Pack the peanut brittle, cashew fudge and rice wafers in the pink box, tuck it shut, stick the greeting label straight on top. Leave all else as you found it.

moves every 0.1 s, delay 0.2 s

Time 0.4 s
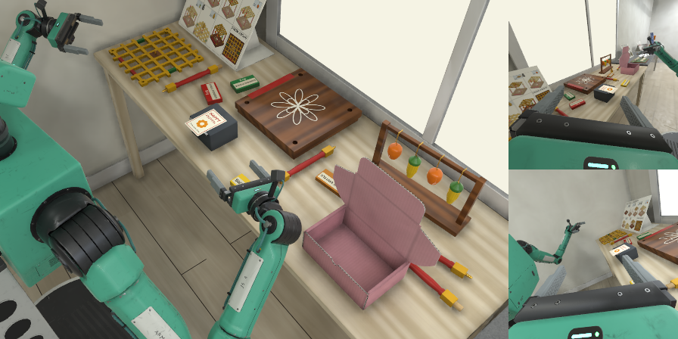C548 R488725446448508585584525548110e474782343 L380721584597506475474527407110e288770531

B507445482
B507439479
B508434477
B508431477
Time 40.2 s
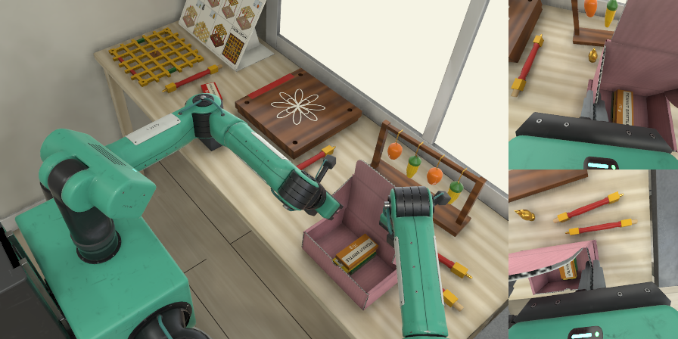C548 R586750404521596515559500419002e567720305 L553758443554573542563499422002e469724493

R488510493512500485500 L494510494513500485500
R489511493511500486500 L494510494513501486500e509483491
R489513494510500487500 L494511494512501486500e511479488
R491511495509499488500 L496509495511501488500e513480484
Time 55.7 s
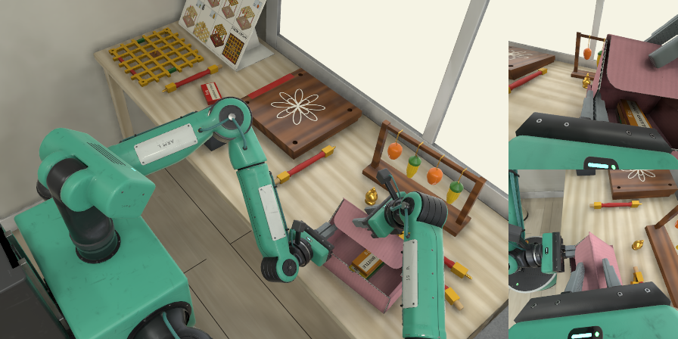C548 R565746426463578550573490568036e567729311 L555768436573514567567499426002e485701465

hold
L499497501499500499520
hold
R498503500499500500497
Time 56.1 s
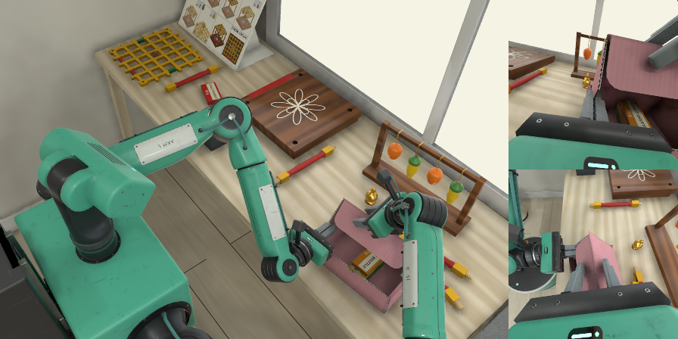C548 R565747426463578550573491568036e567730311 L555767436573514567568499426010e485701466

hold
hold
hold
hold
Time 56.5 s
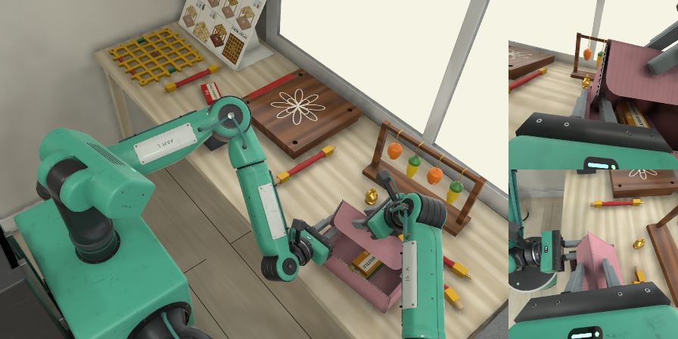C548 R565747425463578550572491568036e567730311 L555767436573514567567498426022e485701466

hold
L491498493
L483497485
L475495476
R499501500500500499500 L470494472499500500500e506497485
R496504498503500496500 L464492471493500499500e504487485
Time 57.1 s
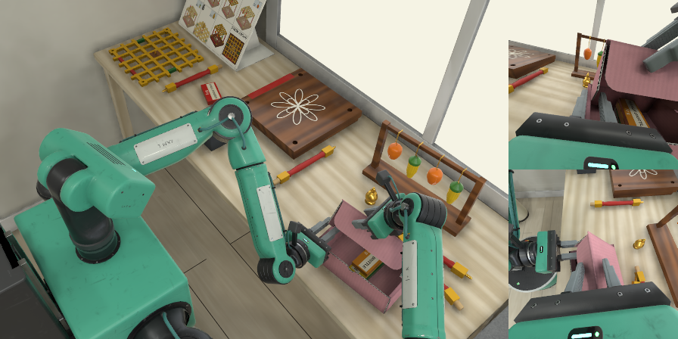C548 R565747425463579549572491568036e567730311 L550766433573514566567498426022e486701464

R493508495507500493500 L462489474487500497534e500489495
R491512492511500489500 L464487482483500496500e495491507
R490514491513500487500 L468485492481499496500e491485514
R491516491514500486500 L472483502481499497500e486478520
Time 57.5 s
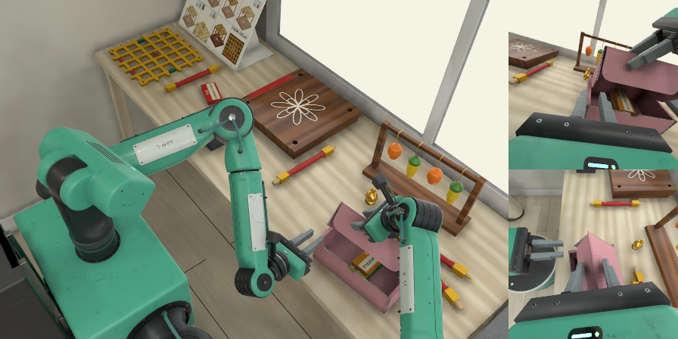C548 R563750424468577555571482568035e566732304 L536763421574521564567488427041e486696462

R491517491514500486500 L474481508481499497500e481473523
R492518492514500486500 L476480514480499497500e475478533
R493518493514500486500 L478479518480499498500e469486543
R494518495513500486500 L480478523481499498500
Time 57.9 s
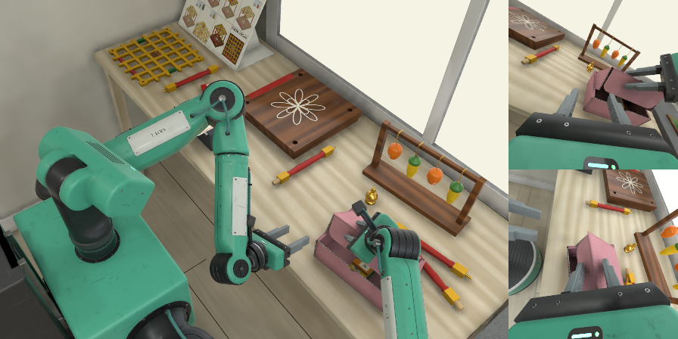C548 R560756420483570569565456561035e561736290 L524756422574534557567466434056e478687472

R495517496511500488506 L481477525481498498500
R495511496503500496500 L481477528481498498500
R495506496495500505519 L480476532481498498500e442499554
R494504496489500511500 L479476537481498497500e433502552
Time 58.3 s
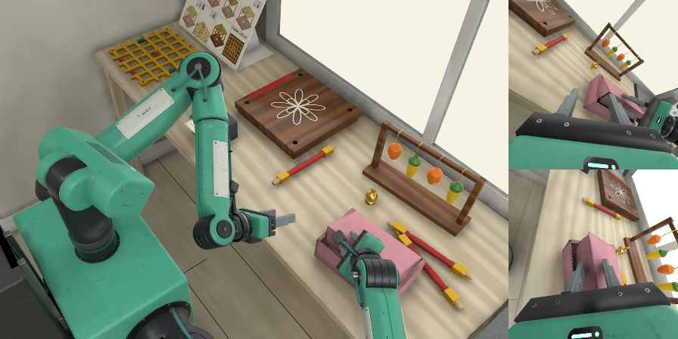C548 R558763418494559580556435552042e556739282 L516747431574548547567447448056e461685493

R492505494487500513518 L478476540481498497500e424506549
R489507491486500514500 L478477542482498497500e417510545
R489509490486500513505 L478477545484498497500e412514538
R491514492489500509500 L478478547485498497500e410518529
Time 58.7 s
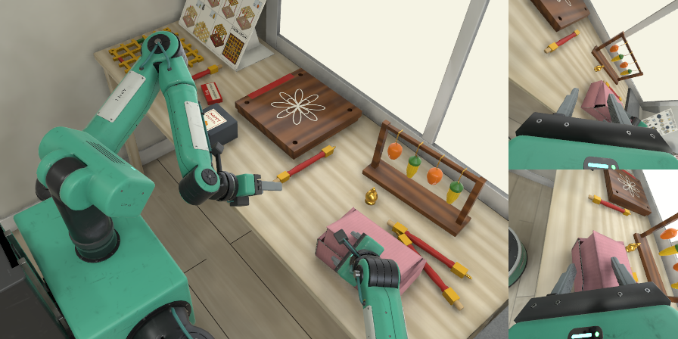C548 R555766416484569571565453560076e558738285 L508737447575557535566433466056e431686514

R493518495494500505500 L479480548487498497500e413521520
R496518497 L480483549488498497500e417523511
R499516498499500501500 L480485550489499497500e421524503
R499509499 L478488550490499497500e424525498
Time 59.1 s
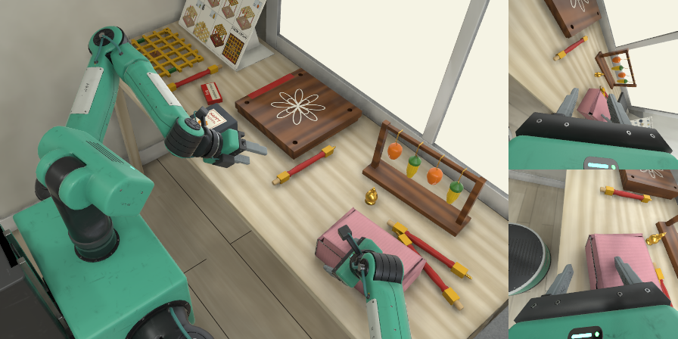C548 R552772413476575562569469565081e558739287 L500728466576560525564425482056e395694524

L476492549490499496500e431525491
L473497548490499496500
L470502546490499495500
L467508543491499495500
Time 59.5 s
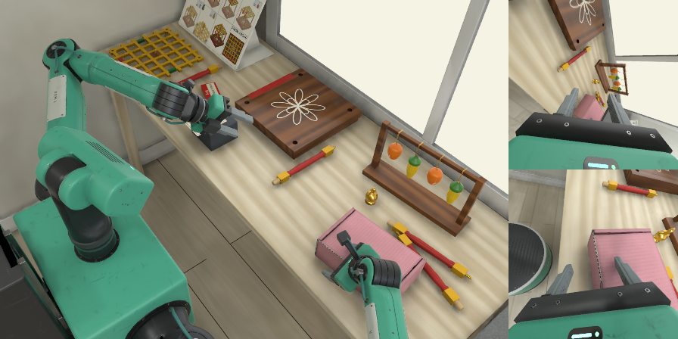C548 R552775413475575562569469565081e558740287 L492724487579559517561421495056e364705521

L465513540492499494500
L464518536492500494500
L462523532492500494500
L461526528493500495500
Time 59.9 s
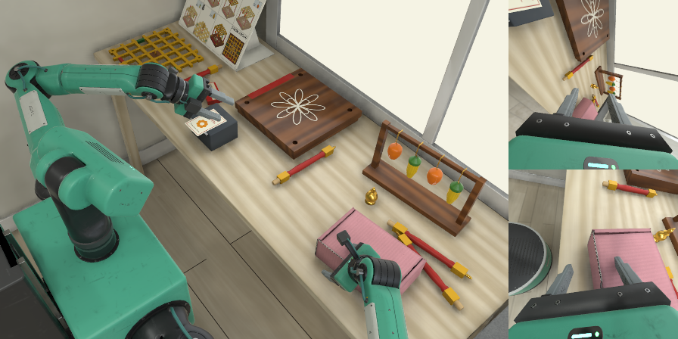C548 R552775413475575562569469565081e558740287 L479728505583555511554416507056e340716510

L461527526494500495500e463515466
R500500500 L462528526493501495500e467516468
L462528526493501495500
L461529526493501495500
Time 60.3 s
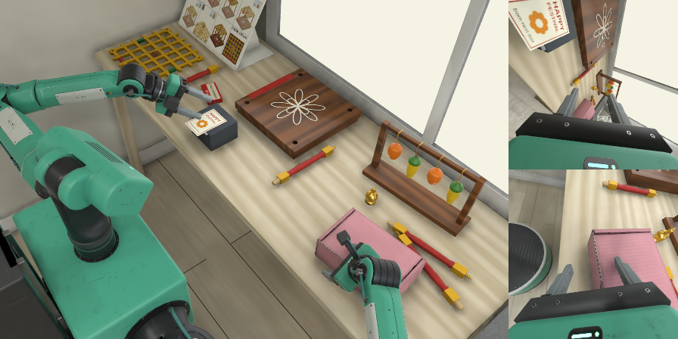C548 R552775413475575562569469565081e558739287 L463739517587549505548413515056e323723496

L461528525494501496500
L461528526493501497500e488518481
L463527525493501497500e491519484
L468523521494500497500e494515488
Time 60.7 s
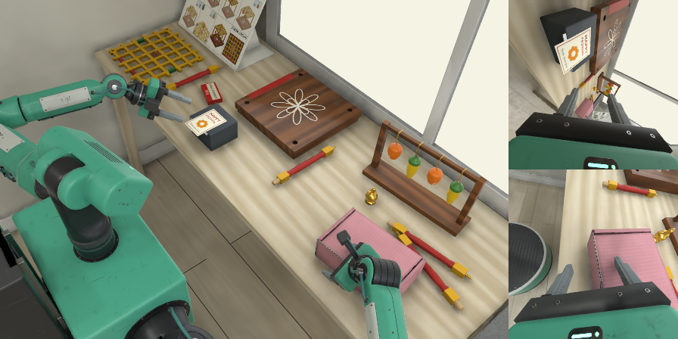C548 R552775413475575562569469565080e558739287 L447750529590543500542412524056e314729486

L475518516496500499500e496510492
L486509508498500500500
L495502503
hold
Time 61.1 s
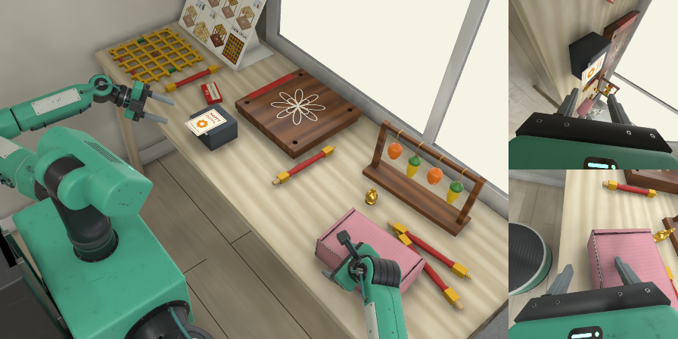C548 R552775413475575562569469565080e558740287 L435760538591541496540414531056e312734482

L500499499
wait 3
L501499498
hold
hold
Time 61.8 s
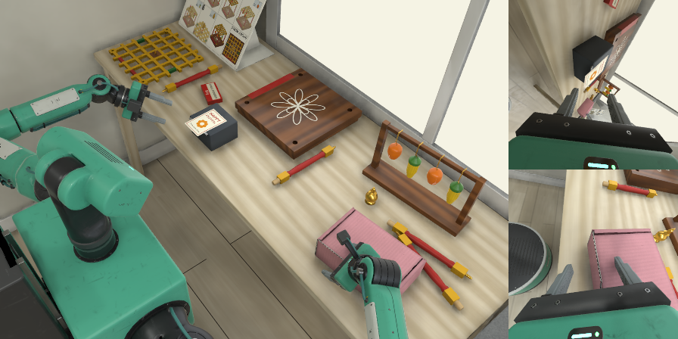C548 R552775413475575562569469565080e558740287 L435760538591541496540414531056e313734482

hold
R500502499
R500503499
R500504499
hold
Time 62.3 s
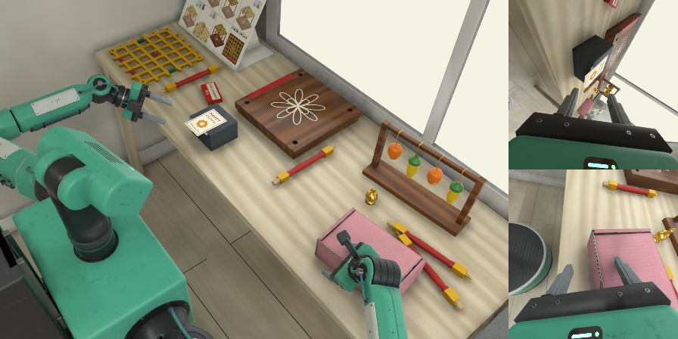C548 R552775413475575562569469565081e558740287 L435760538591541496540414531056e313734482

hold
L509504498
L518509497
L525512497500501500500
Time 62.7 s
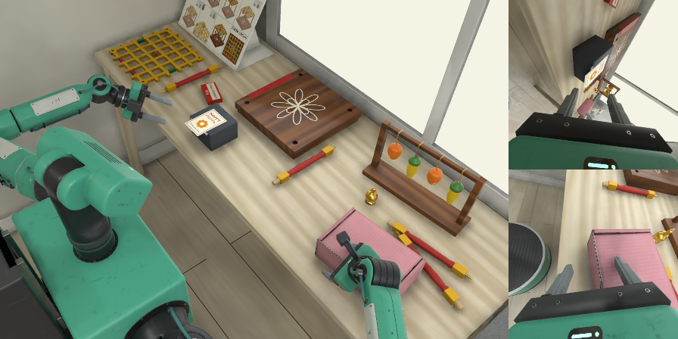C548 R552775413476574562569468565081e558740287 L436761538591541496540414531056e313733483

L526512497
L526511498
L524509498
L520507499
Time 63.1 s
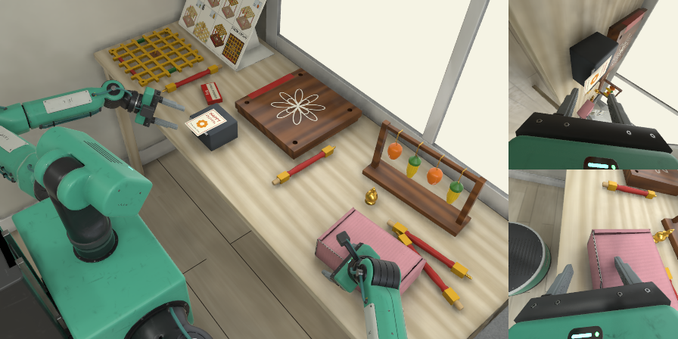C548 R552775413476574562569468565081e558740287 L447766537591540495540414531056e319730491

L515506499
L508503499e506492508
L503500499
hold
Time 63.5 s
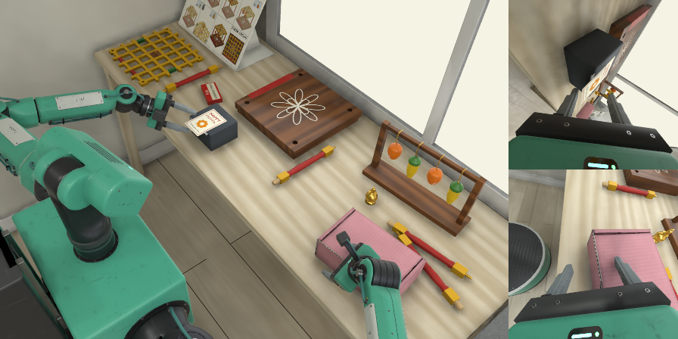C548 R552775413476574562569468565080e558740286 L453769537591540495540414531056e323727496

L500498499501500500460
L500499499501500500460
L500499499500500500460
L500499499500500500475
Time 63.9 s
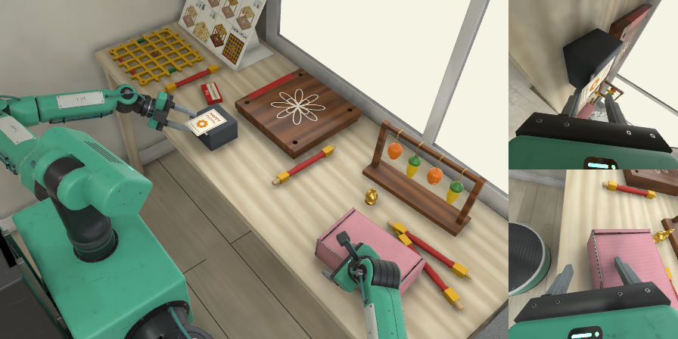C548 R552775413476574562569468565081e558740287 L453769537591541496540414531025e323727496

hold
hold
hold
hold
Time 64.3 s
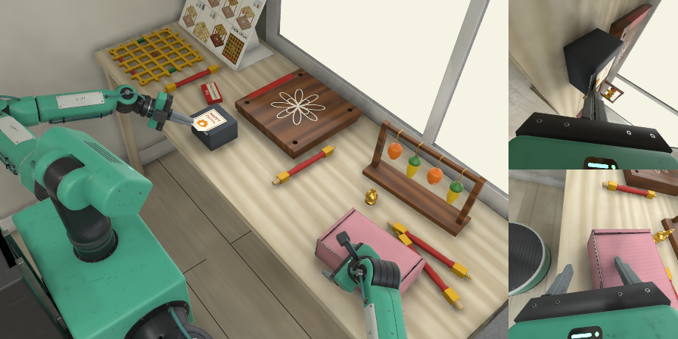C548 R552775413476574562569468565081e558740287 L453769537591541496540414531000e323727496

L501495500
L502491501
L503487502
L504485502
L503481501
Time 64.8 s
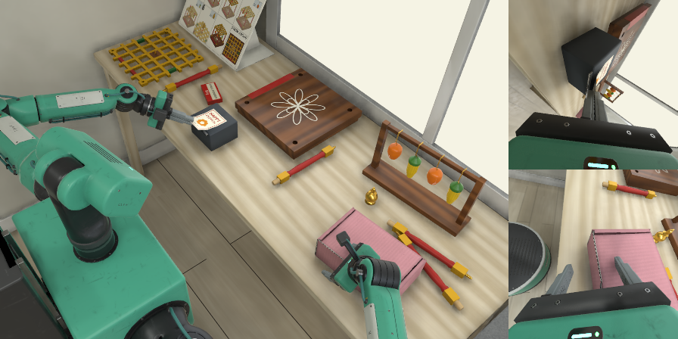C548 R552775413476574562569468565081e558740287 L454767537591541496540414531000e323726496

L503479501
L503479501
L503479501
L502482500
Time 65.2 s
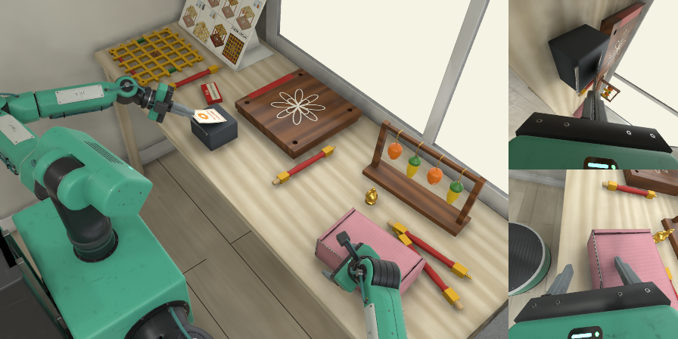C548 R552775413476574562569468565081e558740287 L455759538591541496540414530000e324725497

L501487500
L501493500
L500497499
hold
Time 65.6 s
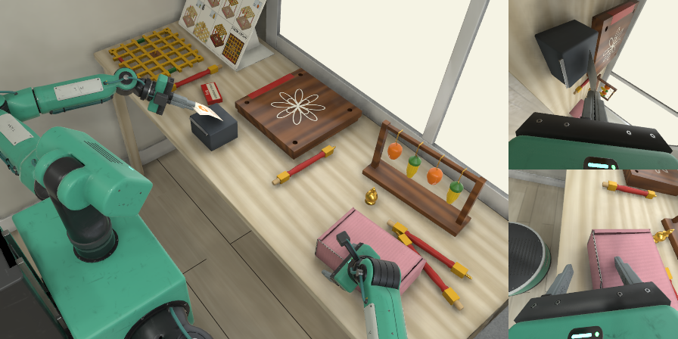C548 R552775413476574562569468565081e558740287 L456753538591541496540414530000e324724497

hold
R500494499 L495491495
R502484499499501502500 L491481490500500499500e492508490
R514472497500506506500 L496468482502502496500
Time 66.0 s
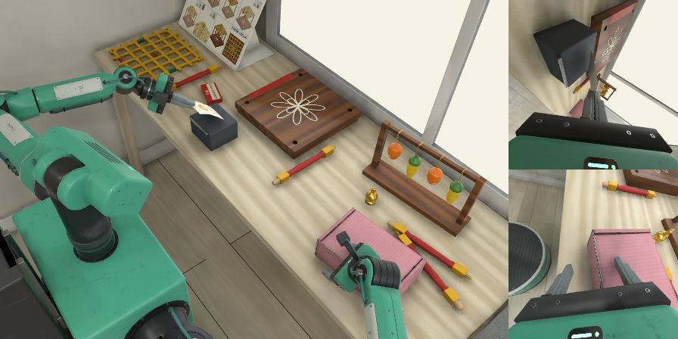C548 R552775413476574562569468565081e558740287 L456753538591541496540414531000e323725496

R527468494500511510460 L506460475505505492500
R538470493501513512460 L521458470505509489500
R542475496501513512460 L533460469504512487500
R546481501501514512460 L540463469504514487500
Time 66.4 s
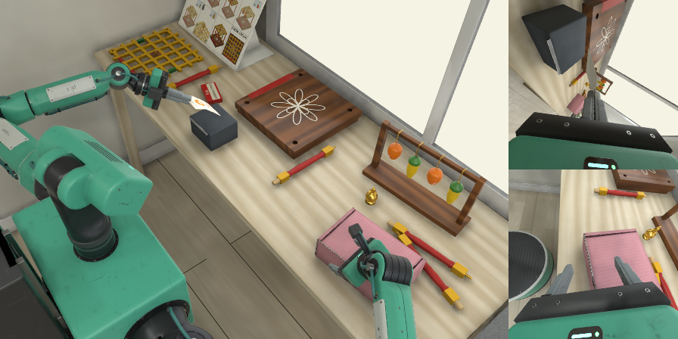C548 R560764412475572565578476558070e558736285 L456739530594534493534410525000e321727494

R547485506501514511460 L542465470504514487500
R547490505501515511500 L542467469503514488500
R545493503500515510500 L543470469502513488500
R538495500500512508500 L544475467502512489500
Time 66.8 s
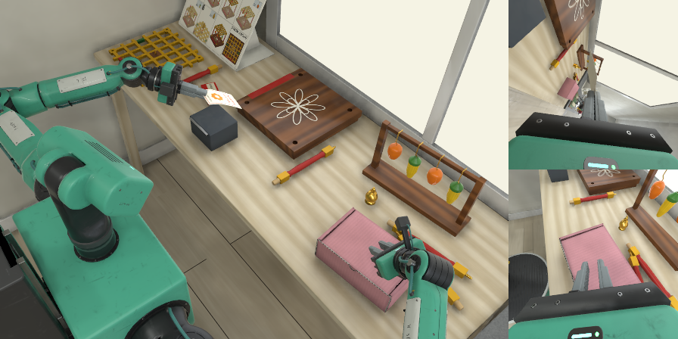C548 R579757413476567570591489541000e560736289 L472725518595518476522404515000e333721505

R528496499500508506500 L545481467501510490500
R516497498500505503500 L546486466501509491500e546475525
L546492466501507492500
L546497466501505493500
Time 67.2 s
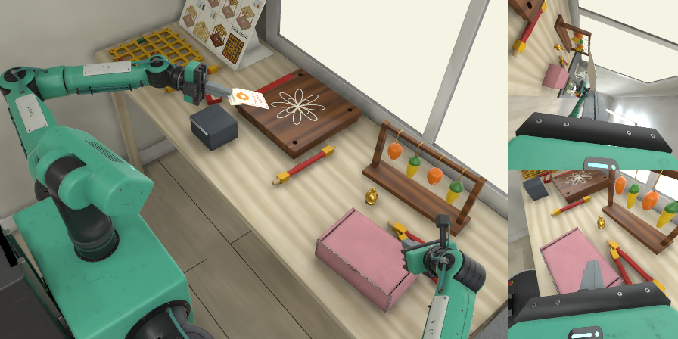C548 R594756413480565574597501526000e561736292 L491716504592505460510401511000e350711516

L547503465500504494500
L546508466500503495500
L545511466
L544514468500500498500
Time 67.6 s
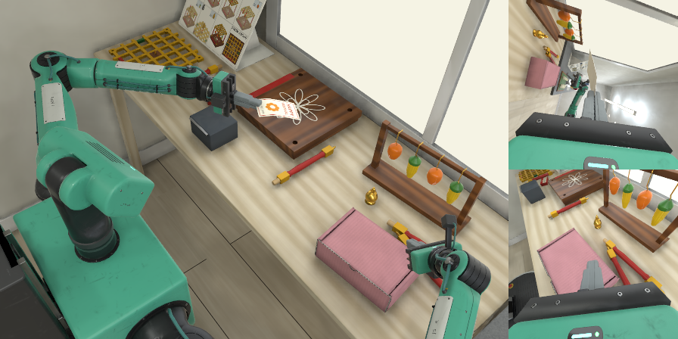C548 R594755413481565574597500525000e561736292 L510716490588497453502400509000e372710524

L543517468500499498500
L543520467499498498500
L542520467499497499500
L540520466500495500500
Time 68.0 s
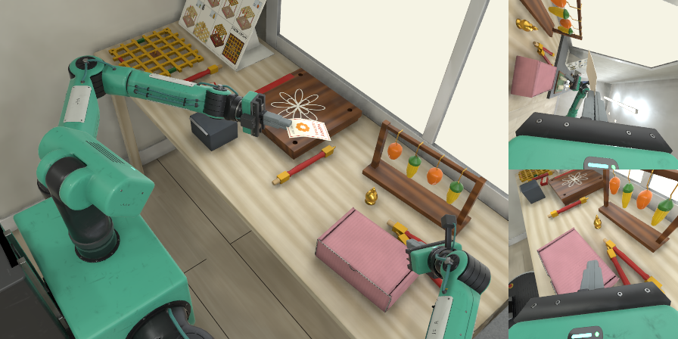C548 R594755413481565574597500525000e561736292 L529723476588495453499400509000e393722527

L538520465500493501500
L537521463500491502500
L535522463500489503500
L531522462500486504500e547572458
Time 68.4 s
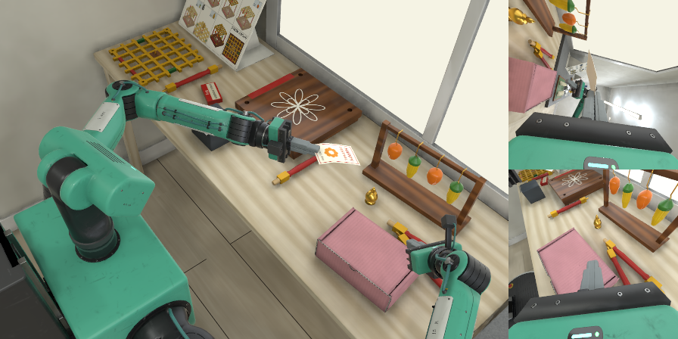C548 R594755413481565574597500525000e561736292 L546731461591496459500400510000e414744521

L526522462500483505500e545570450
L518520465500481506500e541559447
L513517467500480506500e539546448
L511518465500480506500
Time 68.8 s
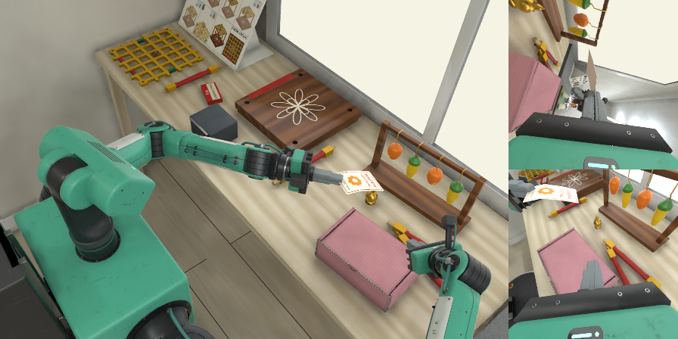C548 R594756413481565574597500525000e561736292 L558741445597502477505401509000e432771502

L512520460499481506500
R499499500 L512521455500484505500
L512520454500487504500
L510517460500491502500
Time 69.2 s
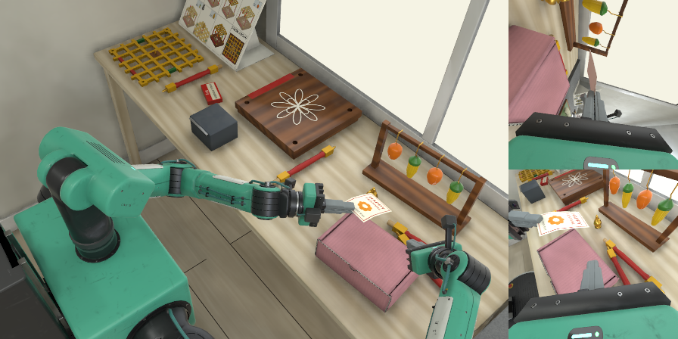C548 R594756413481565574597500525000e561736292 L563749429599511503511401512000e447785479

L507513469
L503507484
hold
L499499500
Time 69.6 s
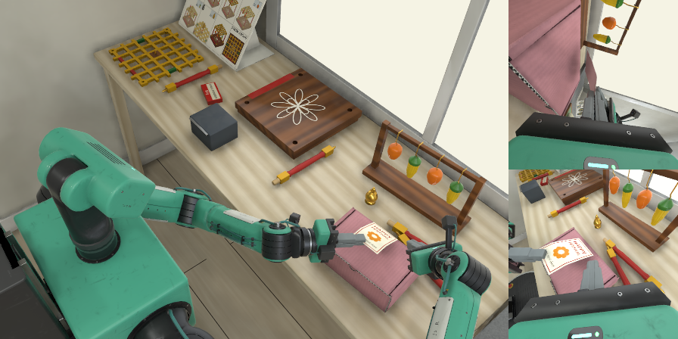C548 R594756413481565574597500525000e561736292 L567756414598514513513402513000e453789464

hold
hold
hold
L498498501
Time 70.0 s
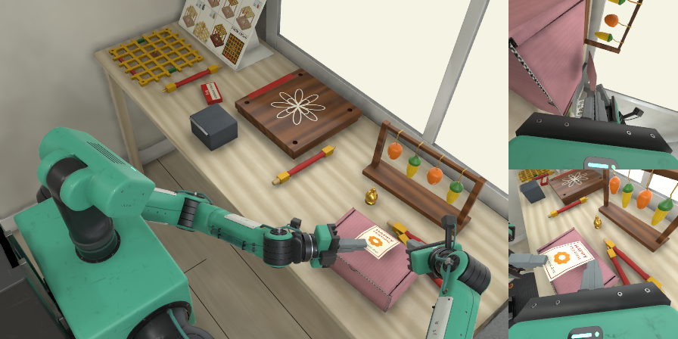C548 R594756413481565574597500525000e561736292 L568756414598514513512402513000e453789464

hold
L498499501
hold
hold
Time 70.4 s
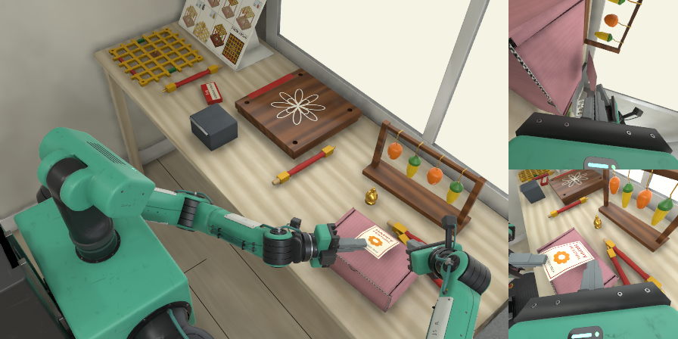C548 R594756413481565574597500525000e561736292 L567756414598514513512402513000e453789464

hold
R493501506e501499503 L498503502
R486503513e502500506 L497508503501500500500
R479506521e503502510 L495514503
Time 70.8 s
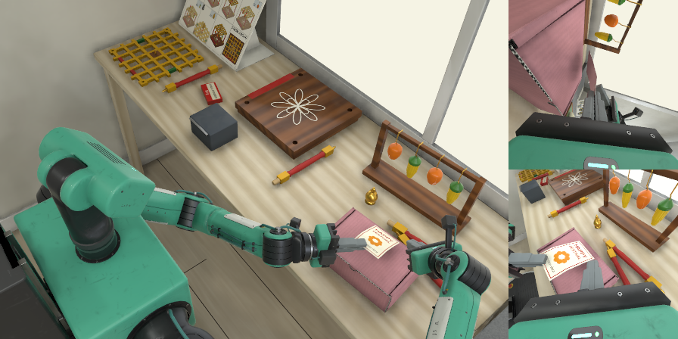C548 R594756413481565574597500525000e561736292 L567757414598514513512402513000e453789464

R476509526501501500500 L495517502
R476512525 L496515501
R480515520 L497511500
R486517514 L498506499
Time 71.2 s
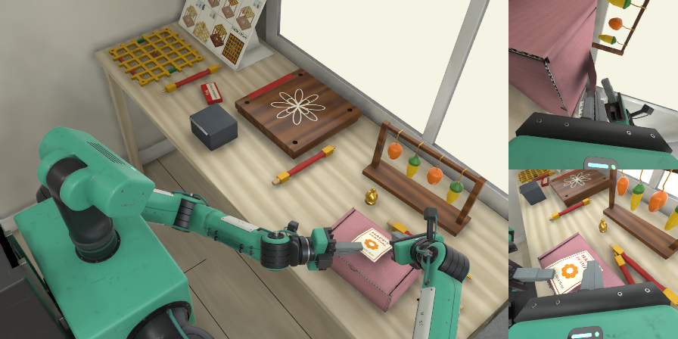C548 R585760423481564574597500524000e562737296 L566763415598514513513402512000e449792465

R491517507
R494517504
R496515502
R497512502
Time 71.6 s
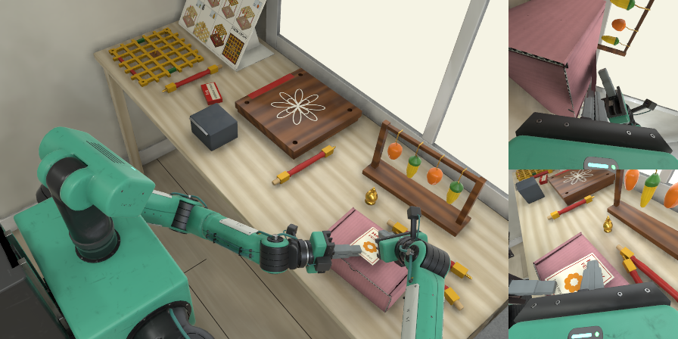C548 R581767427481564575597500524000e562740298 L566765415598514513513402512000e448793464

R498508501
hold
R499503500 L498499500
hold
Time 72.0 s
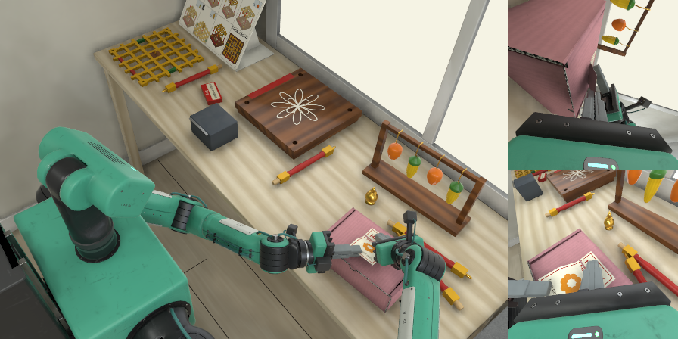C548 R581771427481563575597500524000e562742298 L566765415598514513513402512000e448793464

hold
hold
L498498500500500500513
hold
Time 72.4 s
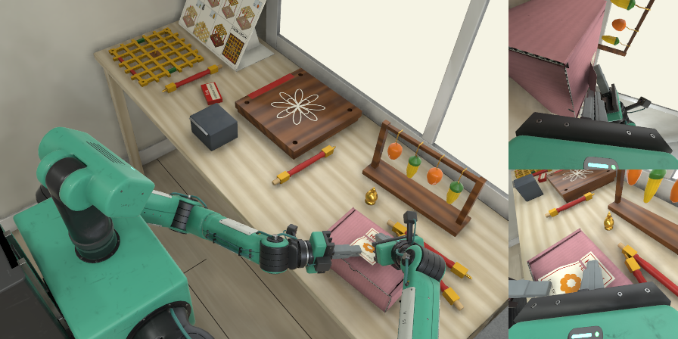C548 R581771428481563575597500524000e562742298 L566765415598514513513402512000e448793464

hold
hold
hold
hold
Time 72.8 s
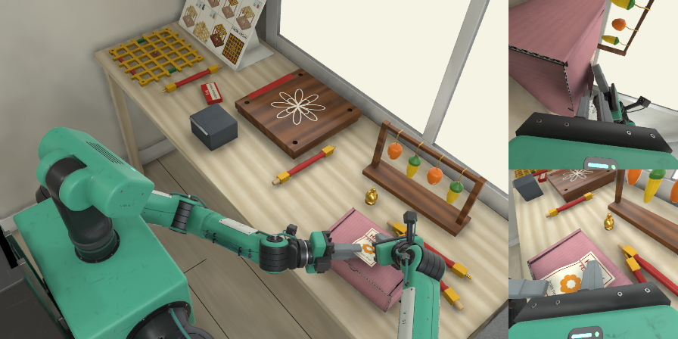C548 R581771428481563575597500524000e562742298 L565765415598514513513402512013e448793464

L498499500
L496499500
L494499499
L492498499
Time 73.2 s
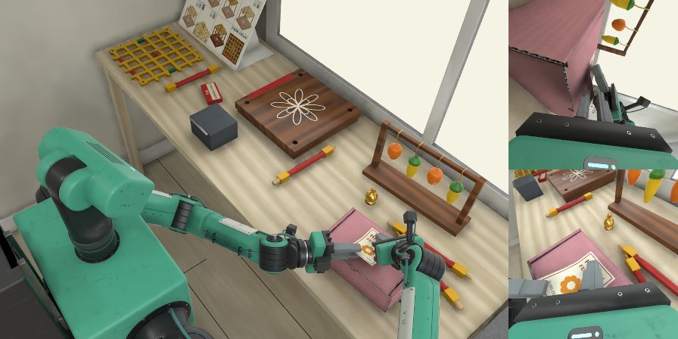C548 R581771428481563575597500524000e562742298 L565765415598514513513402512013e448793465

L490498499
L487497499
L482495497501500500500e495500506
L475491496503501502500e495498509
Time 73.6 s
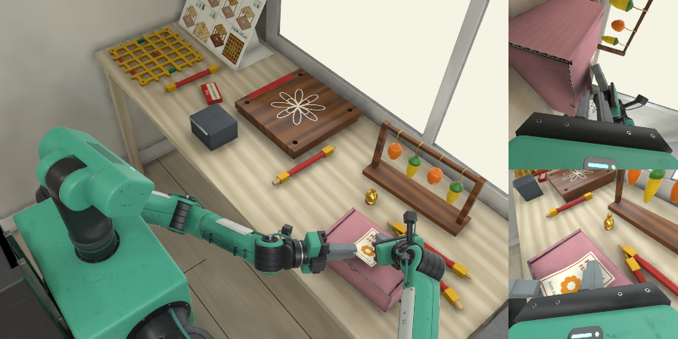C548 R581771428481563575597500524000e562742299 L561764414598514513513402512013e446794465

L476485496507502504500e501492512
L484481497511504507500
L492478497515506509500
L497478498516506509500
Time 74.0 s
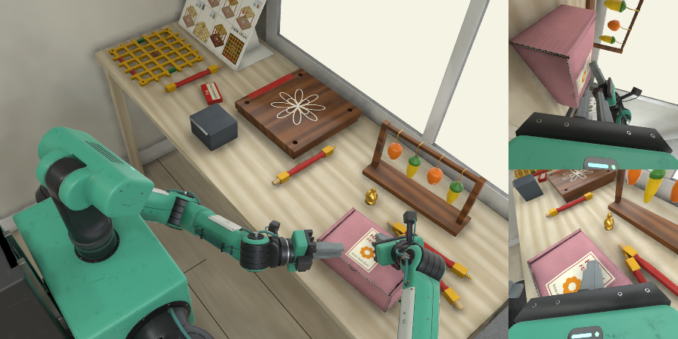C548 R581771428481563575597500524000e562742299 L552759413598518512518402502013e446791470

L498477499516506509540
L499477499516506510540
L499477500516506510540
L500477502515505510540
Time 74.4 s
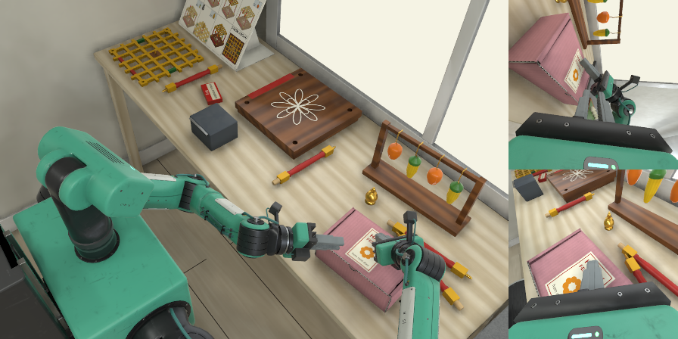C548 R581771428481563575597500524000e562742298 L552750412595529508530407477038e456778476

L502477503515505510534
L504478503516504510500
L504480502514503509500
L503485502511503507500
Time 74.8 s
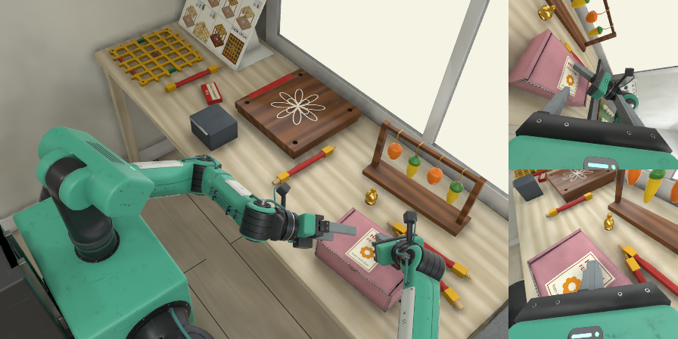C548 R581771428481563575597500524000e562742298 L553741413591540510540420454088e466763480

L501490502507502505500
L500495502503501502500
hold
hold
